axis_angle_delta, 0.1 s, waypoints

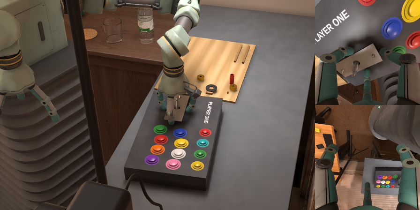R 305 -169 274, 0 0 -100, 0 100 0, 142, tips 0 -82 147, 71 41 147, -71 41 147. L 423 260 70, -1 0 -100, 47 -88 0, 71, tips 0 42 146, 39 -23 146, -37 -22 147. Base. Camera 1208 -625 1022, -55 57 -61, 74 67 -5

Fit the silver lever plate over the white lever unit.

right position: 0.0 0.0 0.0
left position: 0.0 0.0 0.5; gripper: 7.2; thumb: 0.0 0.0 0.0; index: 0.1 -0.1 0.0; middle: 0.0 0.0 0.0
base: 0.0 0.0 0.0
